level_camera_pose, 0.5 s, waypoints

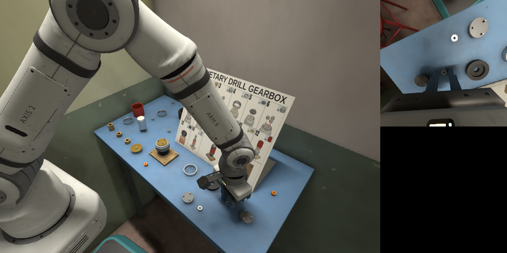R 97 567 336, 0 100 0, -49 0 87, 24. Base. Camera 593, -2 63 78, 100 3 0
R524642334500600500451500587024 B500500500

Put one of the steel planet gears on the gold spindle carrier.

R524645334
